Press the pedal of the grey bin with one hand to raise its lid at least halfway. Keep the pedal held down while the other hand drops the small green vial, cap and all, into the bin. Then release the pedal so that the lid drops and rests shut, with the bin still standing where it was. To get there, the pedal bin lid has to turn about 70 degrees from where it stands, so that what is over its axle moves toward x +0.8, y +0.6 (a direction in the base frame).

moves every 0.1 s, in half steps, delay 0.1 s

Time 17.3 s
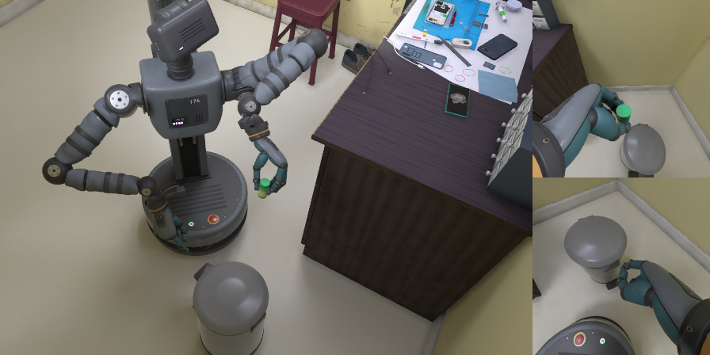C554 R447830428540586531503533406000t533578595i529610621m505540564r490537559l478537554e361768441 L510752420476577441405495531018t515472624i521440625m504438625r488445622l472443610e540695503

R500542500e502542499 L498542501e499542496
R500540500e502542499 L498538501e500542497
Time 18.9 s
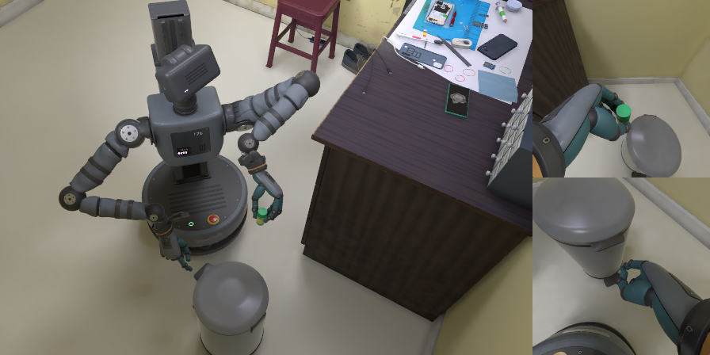C554 R447867428540586531503533406000t533578595i529610621m505540564r490537559l478537554e361804441 L510789420476577441405495531018t515472624i521440625m504438625r488445622l472443610e540731502

R500538500e502540499 L500538500e499540498
R500540500e500540500 L498542501e499540498
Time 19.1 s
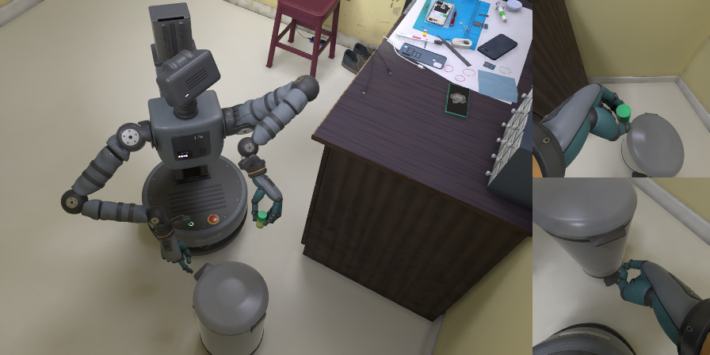C554 R447872428540586531503533406000t533578595i529610621m505540564r490537559l478537554e361809441 L510794420476577441405495531018t515472624i521440625m504438625r488445622l472443610e540735502

R498540501e500542500 L500540503e499542498
R498540501e500542500 L500540503e500542497
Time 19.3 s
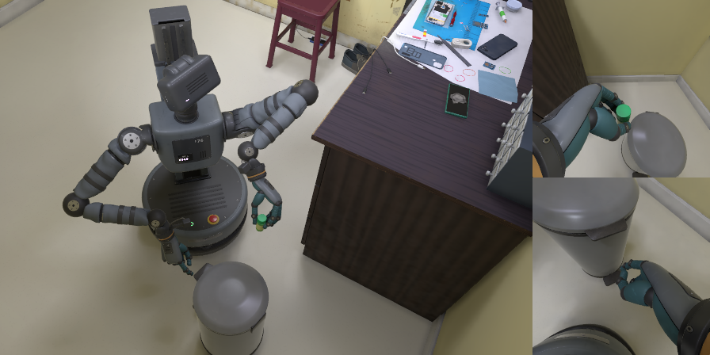C554 R447876428540586531503533406000t533578595i529610621m505540564r490537559l478537554e361813441 L510798420476577441405495531018t515472624i521440625m504438625r488445622l472443610e540740502

R500538500e502540499 L500538500e500540497
R500536500e502540499 L500536500t502484496e499540498
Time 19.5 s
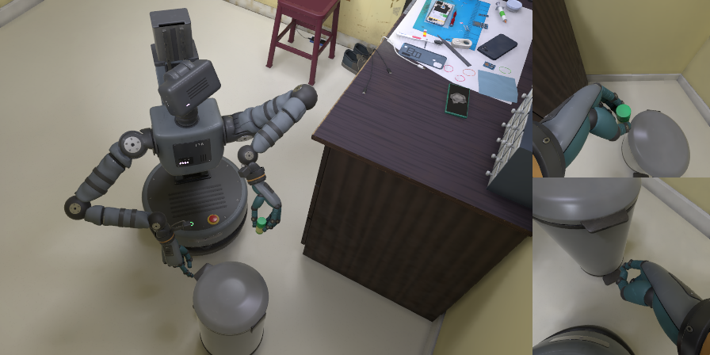C554 R447881428540586531503533406000t533578595i529610621m505540564r490537559l478537554e361818441 L510803420476577441405495531018t515472624i521440625m504438625r488445622l472443610e540744502

R500538500e502542499 L500538503e500540500
R500540500e502542499 L500540503e500540497
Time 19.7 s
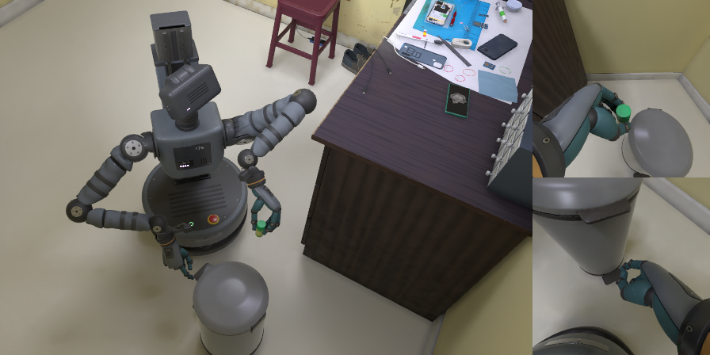C554 R447885428540586531503533406000t533578595i529610621m505540564r490537559l478537554e361822441 L510807420476577441405495531018t515472624i521440625m504438625r488445622l472443610e540749502

R501542502e502540499 L500540500e500540497
R500540503e502540499 L500540500e500540497
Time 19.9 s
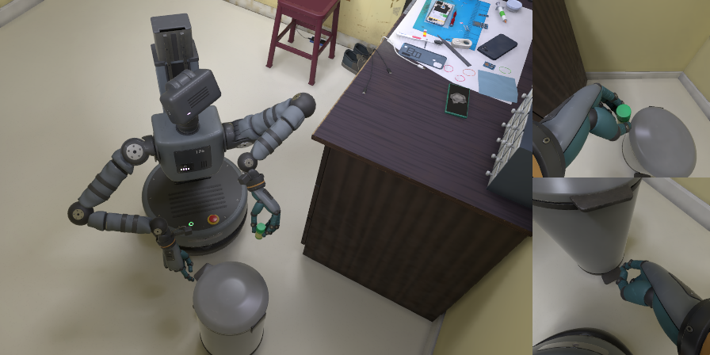C554 R447889428540586531503533406000t533578595i529610621m505540564r490537559l478537554e361827441 L510812420476577441405495531018t516472625i521440625m504439625r488445622l472443610e540753502

R498538501e500540500 L498538501e499540498
R500538500e500540500 L500538503e500540500
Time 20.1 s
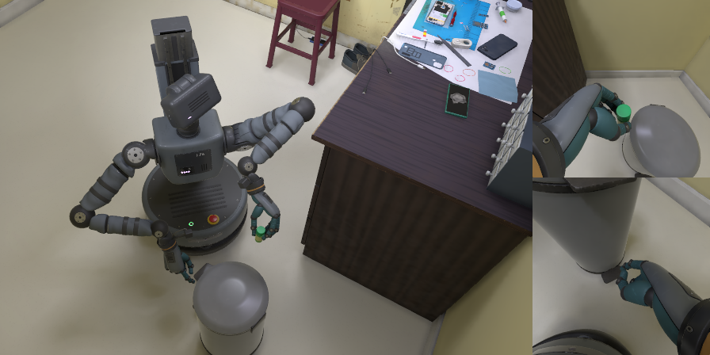C554 R447894428540586531503533406000t533578595i529610621m505540564r490537559l478537554e361831441 L510816420476577441405495531018t516472625i521440625m504439625r488445622l472443610e540758502

R500540500e502540499 L501538502e499540498
R500538500e502540499 L500538500e499540498
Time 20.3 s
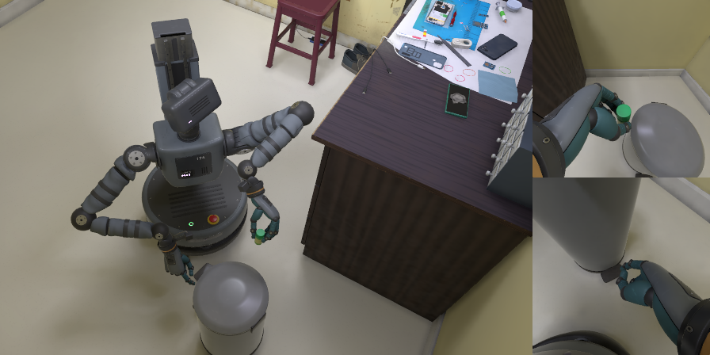C554 R447898428540586531503533406000t533578595i529610621m505540564r490537559l478537554e361836441 L510820420476577441405495531018t516472625i521440625m504439625r488445622l472443610e540762502

R500538500e500540500 L500538500e499540498
R500540500e500540500 L498538501e500540497
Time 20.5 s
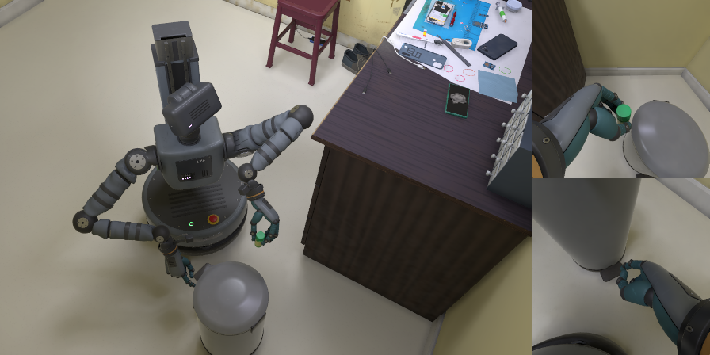C554 R447903428540586531503533406000t533578595i529610621m505540564r490537559l478537554e361840441 L510825420476577441405495531018t516472625i521440625m504439625r488445622l472443610e540766502

R500538500e500540500 L500538503e502540499
R500536500e502538499 L501536502e500540500
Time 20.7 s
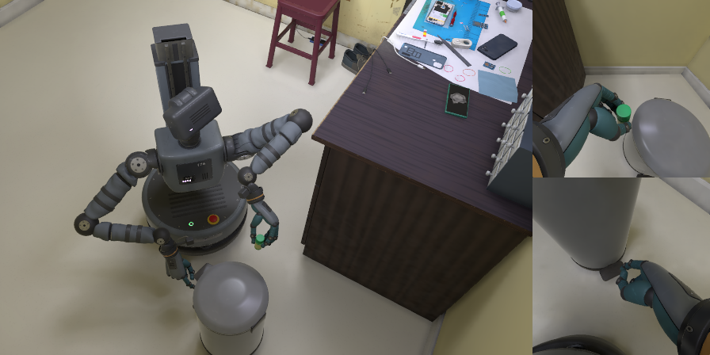C554 R447907428540586531503533406000t533578595i529610621m505540564r490537559l478537554e361845441 L510829420476577441405495531018t516472625i521440625m504439625r488445622l472443610e540771502

R498532501e500536497 L500532500e498538501
R498526501e499534498 L500526500e498536504
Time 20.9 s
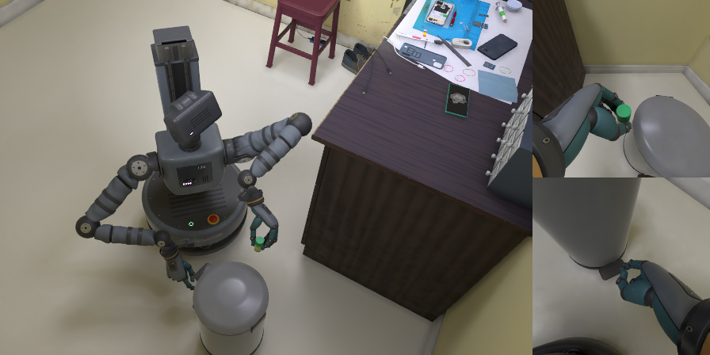C554 R447911428540586531503533406000t533578595i529610621m505540564r490537559l478537554e361849441 L510833420476577441405495531018t516472625i521440625m504439625r488445622l472443610e540775502

R500518500e500526500 L498518501e500526503
R500512500e502516499 L500512503e502516499
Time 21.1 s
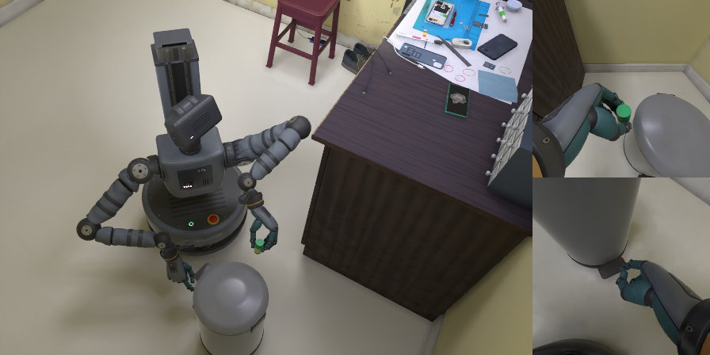C554 R447914428540586531503533406000t533578595i529610621m505540564r490537559l478537554e361853441 L510837420476577441405495531018t516472625i521440625m504439625r488445622l472443610e540779503

R500508500
hold
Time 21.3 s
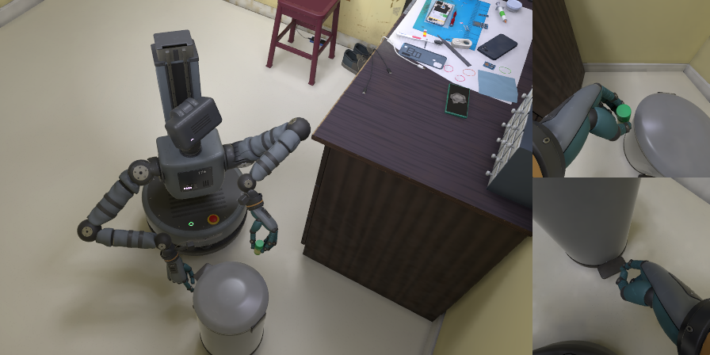C554 R447916428540586531503533406000t533578595i529610621m505540564r490537559l478537554e361854441 L510838420476577441405495531018t516472625i521440625m504439625r488445622l472443610e540781503

L500502500
hold
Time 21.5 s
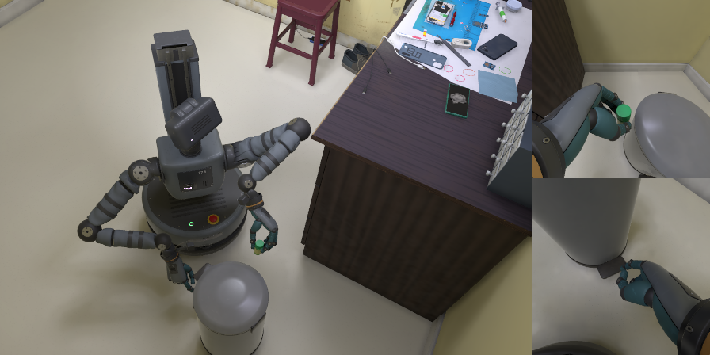C554 R447916428540586531503533406000t533578595i529610621m505540564r490537559l478537554e361855441 L510838420476577441405495531018t516472625i521440625m504439625r488445622l472443610e540781503

hold
R501500502
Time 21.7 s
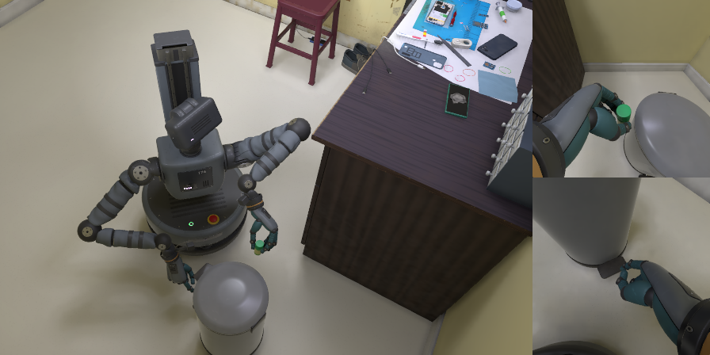C554 R447916428540586531503533406000t533578595i529610621m505540564r490537559l478537554e361855441 L510838420476577441405495531018t516472625i521440625m504439625r488445622l472443610e540781503

R509506498
R517512492
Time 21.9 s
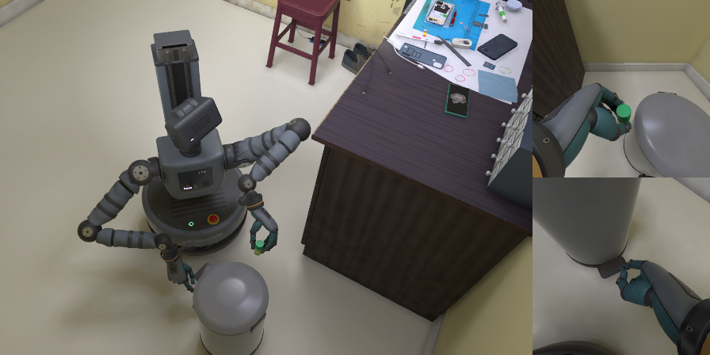C554 R448916428540586531503533406000t533578595i529610621m505540564r490537559l478537554e361855441 L510838420476577441405495531018t516472625i521440625m504439625r488445622l472443610e540781503

R526526488
R533536484
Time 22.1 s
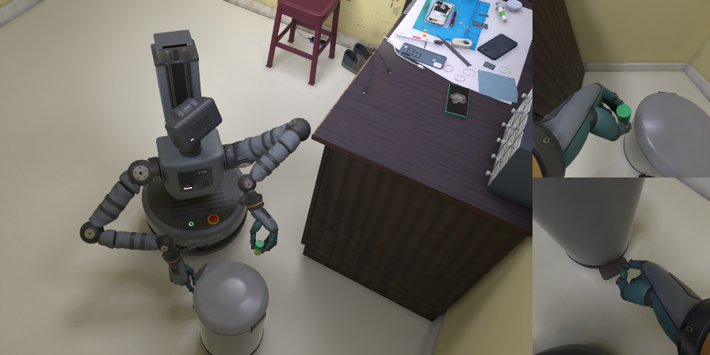C554 R450918427540586531503533406000t533578595i529610621m505540564r490537559l478537554e363856440 L510838420476577441405495531018t516472625i521440625m504439625r488445622l472443610e540781503

R526540488
R515538493
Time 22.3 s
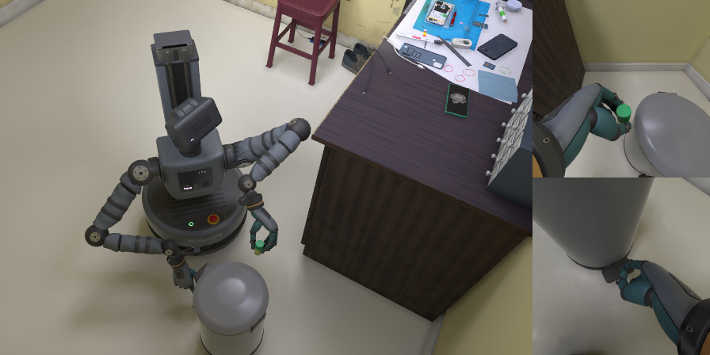C554 R454923425540586531503533406000t533578595i529610621m505540564r490537559l478537554e367859438 L510838420476577441405495531018t516472625i521440625m504439625r488445622l472443610e540781503

R508532497
R503524500
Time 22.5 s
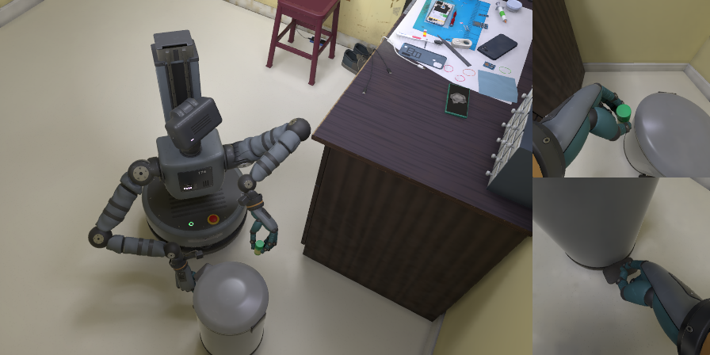C554 R455927425540586531503533406000t533578595i529610621m505540564r490537559l478537554e369861438 L510838420476577441405495531018t516472625i521440625m504439625r488445622l472443610e540781503

R500522500
R500520500
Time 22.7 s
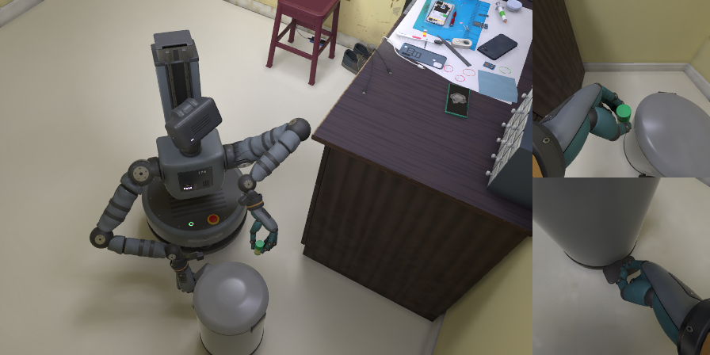C554 R455929425540586531503533406000t533578595i529610621m505540564r490537559l478537554e370862439 L510838420476577441405495531018t516472625i521440625m504439625r488445622l472443610e540781503

R498522501i499499501
R498528504
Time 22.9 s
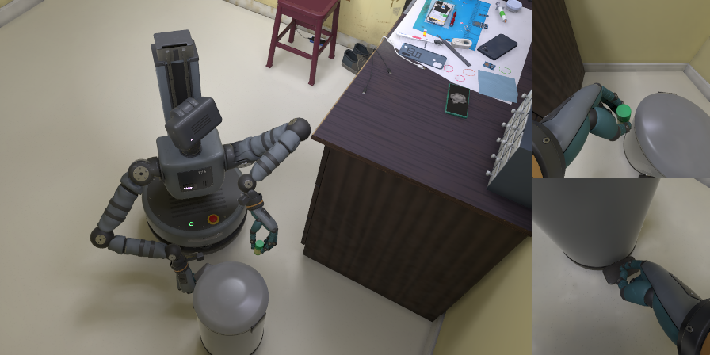C554 R455930424541586530503531405000t533578595i530609621m505540564r490537559l478537554e370863439 L510838420476577441405495531018t516472625i521440625m504439625r488445622l472443610e540781503

R496536505
R496540508i497502500
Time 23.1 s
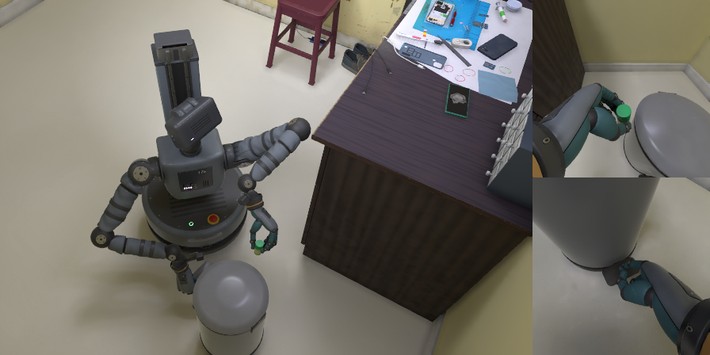C554 R456931423542587528503529404000t533578595i532609621m505540564r490537559l478537554e370864440 L510838420476577441405495531018t516472625i521440625m504439625r488445622l472443610e540781503

R495540509i496501500
R496540511i493501500
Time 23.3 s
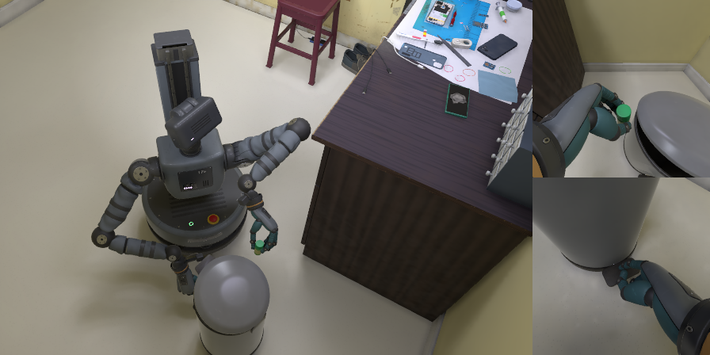C554 R456933423542587527503528404000t533578595i534610621m505540564r490537559l478537554e370865440 L510838420476577441405495531018t516472625i521440625m504439625r488445622l472443610e540781503

R496536511i492499501
R495530509i491499501
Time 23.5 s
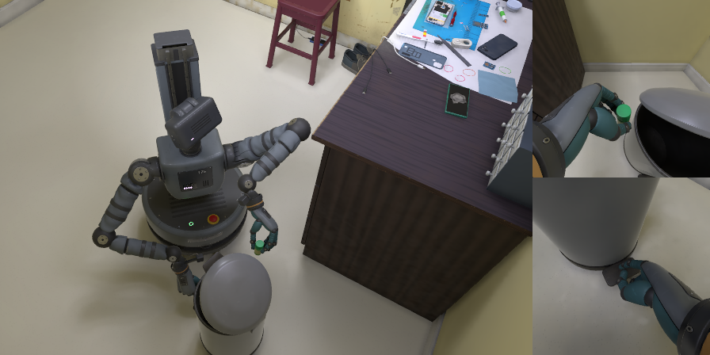C554 R456935423542587526503528404000t533578595i534612620m505540564r490537559l478537554e371866441 L510838420476577441405495531018t516472625i521440625m504439625r488445622l472443610e540781503

Ri491497502 L498498501
Ri492496502
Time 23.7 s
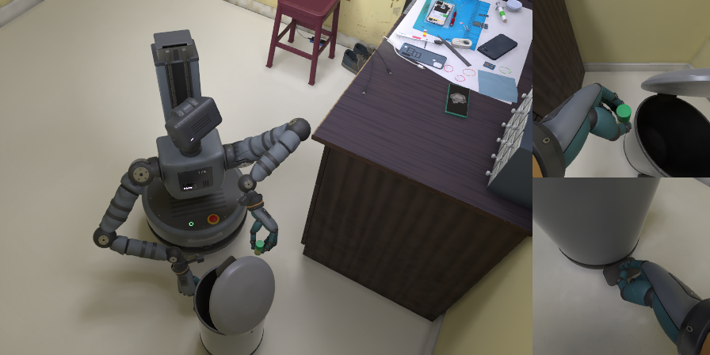C554 R456937424542587527504528404000t533578595i533613620m505540564r490537559l478537554e371867441 L511838420476577441405494531018t516472625i521440625m504439625r488445622l472443610e540781503

Ri492496502
Ri491494502
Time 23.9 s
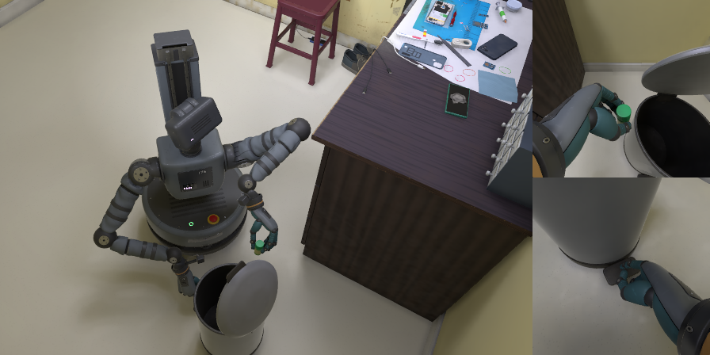C554 R456937424541587528504529404000t533578595i532613620m505540564r490537559l478537554e371867441 L510838420476577441405495531018t516472625i521440625m504439625r488445622l472443610e540781503

Ri491495502
hold
Ri492494502 L496500495500504500500
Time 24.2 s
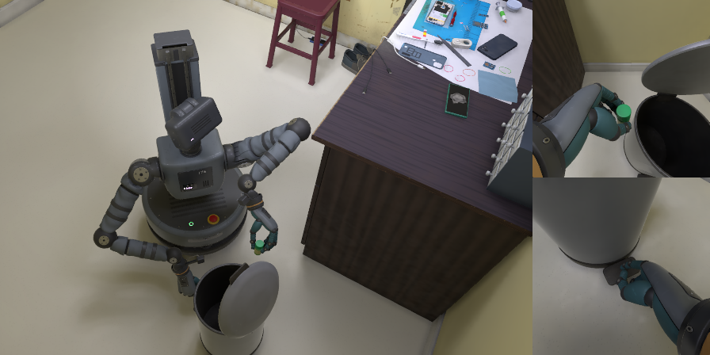C554 R456937424541587528504529405000t533578595i530612620m505540564r490537559l478537554e371867441 L510838420476577441405495531018t516472625i521440625m504439625r488445622l472443610e540781503

Ri493493502 L492504486497510500500
Ri493493502 L486508475496516501500
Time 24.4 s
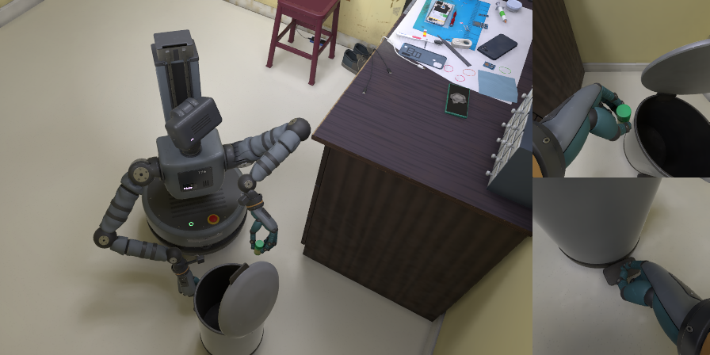C554 R456937424541587528504529404000t533578595i528612621m505540564r490537559l478537554e371867441 L510838419476577442405495532018t516472625i521440625m504439625r488445622l472443610e540781503

L480510465493524501500
Ri494494502 L475512458491528502500
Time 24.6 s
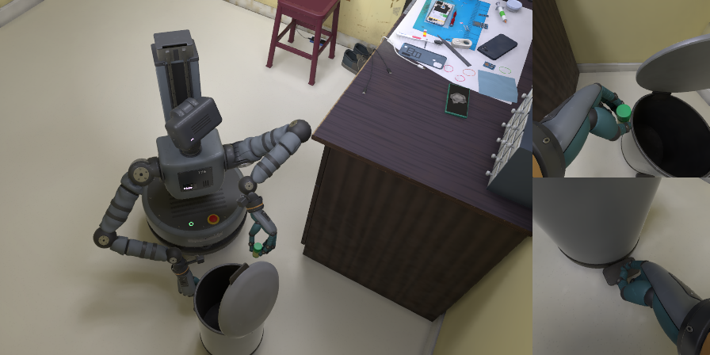C554 R456937423541587528504529404000t533578595i528611621m505540564r490537559l478537554e371867441 L508839417472576442408495538018t516472625i521440625m504439625r488445622l472443610e541782501

L474514457491530502500t500484496
Ri495494502 L473514455490532500500
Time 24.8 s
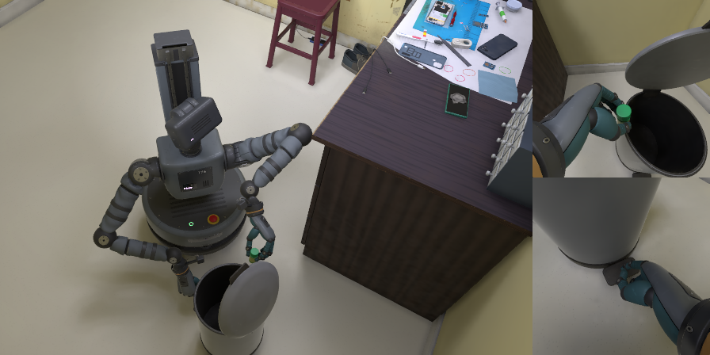C554 R456937423541587528504529404000t533578595i527610621m505540564r490537559l478537554e371866441 L506841412465574443412496548018t516472625i521440625m504439625r488445622l472443610e542784499

L475512454490532500500
L476510456491530502500
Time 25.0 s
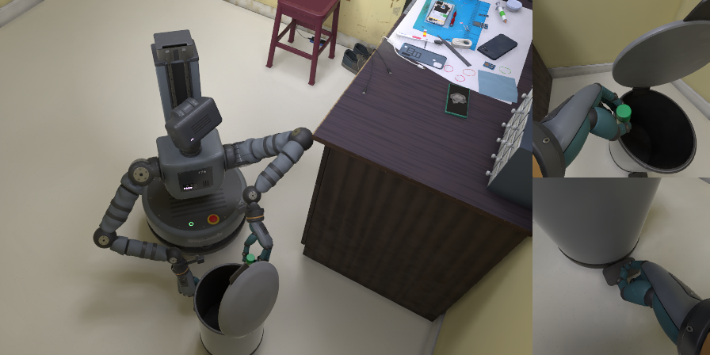C554 R456937423541587528504529404000t533578595i527610621m505540564r490537559l478537554e371866441 L502842407458573445419498558018t515473625i521440625m504439625r488445622l472443610e543787496

Ri496494503 L475510458491528502500
L479510466491522502500
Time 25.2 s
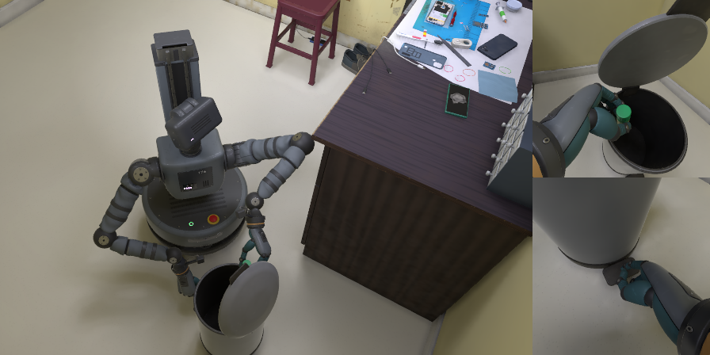C554 R456937423541587528504529404000t533578595i528610621m505540564r490537559l478537554e371867441 L499844402452571448426499567018t515473625i521441625m504439625r488445622l472443610e544789493

L485506474494518502500
Ri496495502 L489504483496512501500
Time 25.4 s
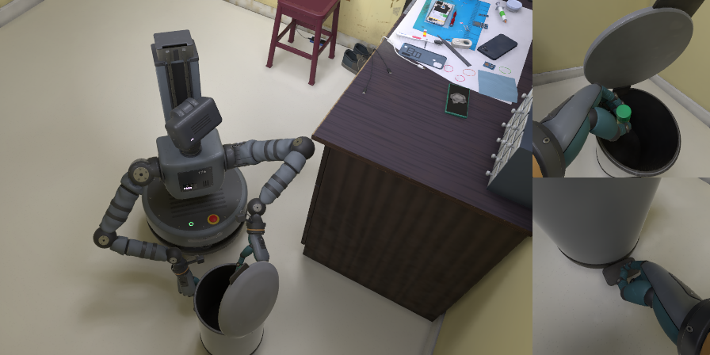C554 R456937423541587528503529404000t533578595i528610622m505540564r490537559l478537554e371866441 L497845398447569451433501574018t515473625i521441625m504439625r488445622l472443610e544791490

Ri496493502 L494502489497506500500t501488497i499507498m500505498
Lt500496499i500503499m500502499
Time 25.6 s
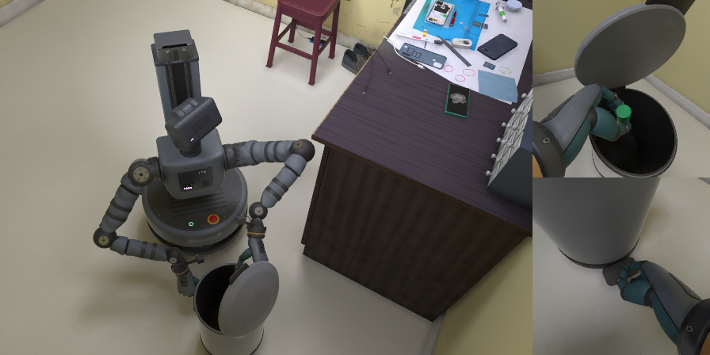C554 R456937423541587528503529404000t533578595i528610622m505540564r490537559l478537554e371866441 L495845396444568453436502577018t515473625i521441625m504439625r488445622l472443610e545792488

Ri497493502 Lt500501500i500499500m500499500r500499500l500499500
Ri497496501 L500500500500500500500t500501500i500499500r500498500l500498500
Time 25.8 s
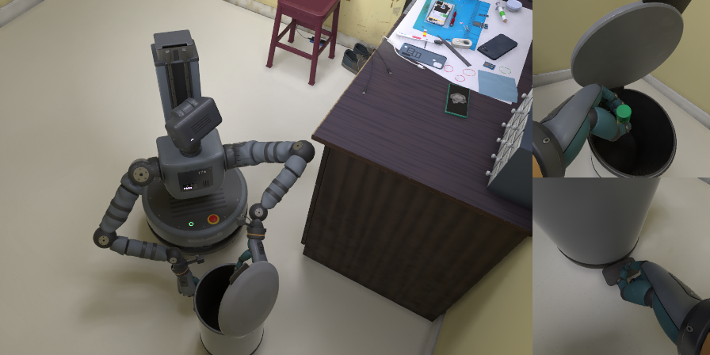C554 R456937423541587528503529404000t533578595i528609622m505540564r490537559l478537554e371866441 L495845395444568453437502578019t515473625i521440625m504438625r488445622l472443610e544792488

Lt500501500i500498500m500498500r500497500l500497500
Lt500502500i500498500m500497500r500497500l500497500
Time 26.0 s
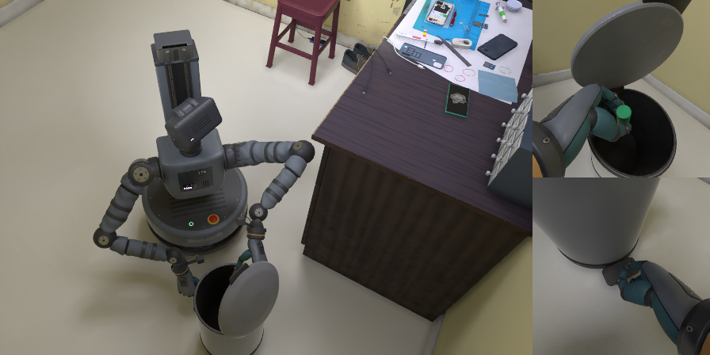C554 R456937423541587528503529404000t533578595i528609622m505540564r490537559l478537554e371866441 L495845395443568453437502578021t515475625i521439625m504437625r488444622l472442610e544792488

Ri497495501 Lt500505500i500493500m500494500r500493500l500493500
Lt500508500i500488500m500490500r500485500l500486500
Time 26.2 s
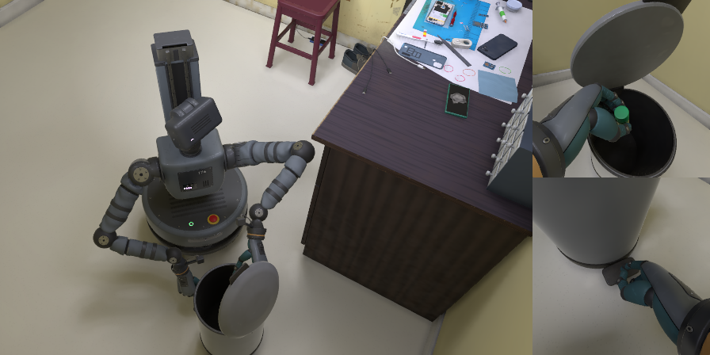C554 R456937423541587528503529404000t533578595i529610621m505540564r490537559l478537554e371867441 L495845395443568453437502578023t515475625i521438625m504436625r488442622l472440610e544792488

Lt500505500l500488500
Lr500489500l501490500
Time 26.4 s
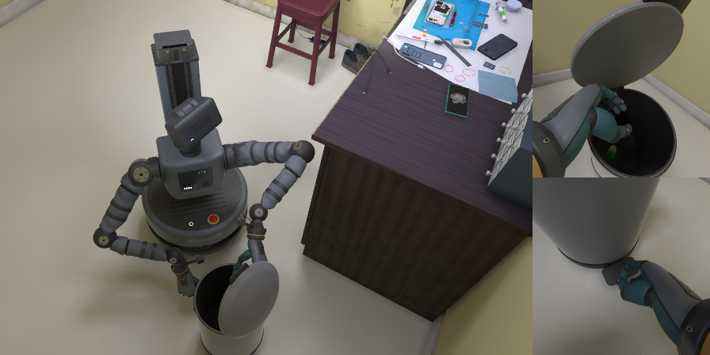C554 R455937423541587528503529404000t533578595i529610621m505540564r490537559l478537554e371867441 L495845395443568453437502578032t515479625i521433626m504431625r488437622l472435610e544792488

Ri496494502 Ll500494499
Lt500499500
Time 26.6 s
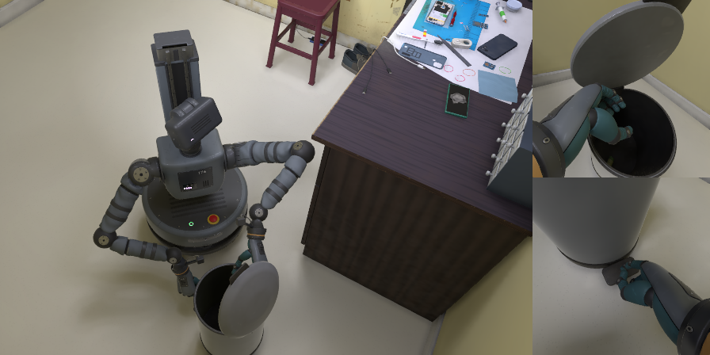C554 R455937423541587528503529404000t533578595i529610621m505540564r490537559l478537554e371867441 L495845395443568453437502578040t515481625i521427625m504427625r488428622l472427610e544792488

hold
Ri496493503 Ll500499500
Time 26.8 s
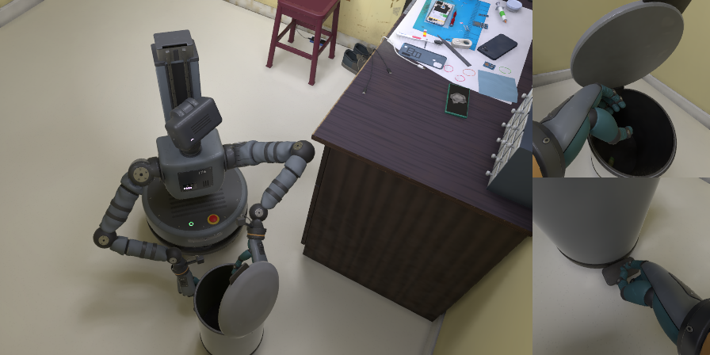C554 R455937423541587528503529404000t533578595i529610621m505540564r490537559l478537554e371867441 L495845395443568453437502578040t515481625i521426625m504426625r488426622l472424609e544792488

hold
hold
Ri496494502 L504496512500496500500t500505500i500495500m500495500r500495500l500496500
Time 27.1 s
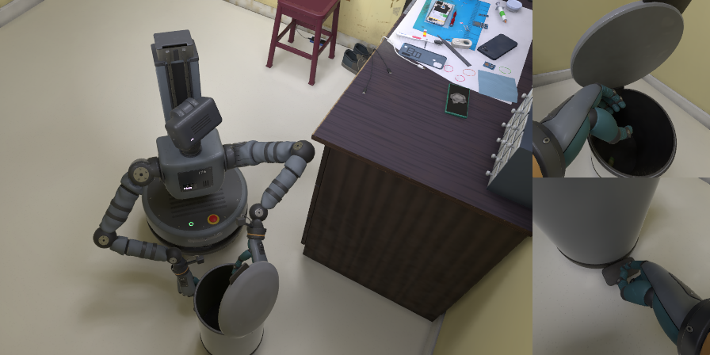C554 R455937423541587528503529404000t533578595i529609622m505540564r490537559l478537554e371866441 L495845395444568453437502578039t515480625i521426625m504426625r488426622l472423609e544792488

L511494524503490500500t500510500i500490500m500489500r500490500l500490500
L523488540506480501500t500515500i500485500m500485500r500485500l501488500
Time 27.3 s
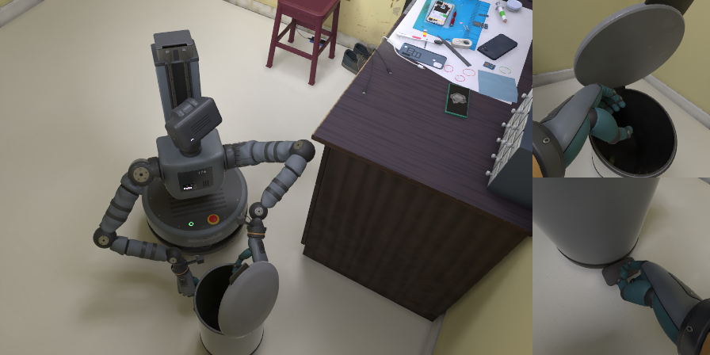C554 R455937423541587528503529404000t533578595i529609622m505540564r490537559l478537554e371866441 L496845397445568452436502576043t515482625i521424625m504424625r488423622l472421609e545792488

Ri496495502 L532484554509470498500t500518500i500483500m500483500r500483500l501487498
L535480564509466498500t500516500i500485500m500485500r500485500l500490497
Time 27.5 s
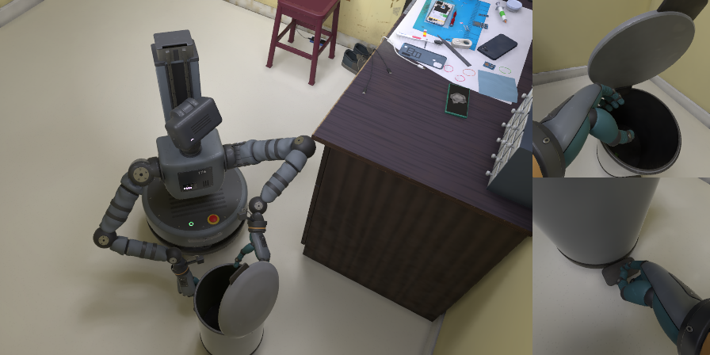C554 R455937423541587528503529404000t533578595i529609621m505540564r490537559l478537554e371866441 L499844402449569449429500570062t515492625i521414626m504414625r488414622l473411609e545791492

L537480567510466497500l499491496
R496510508 L539480566512466499500
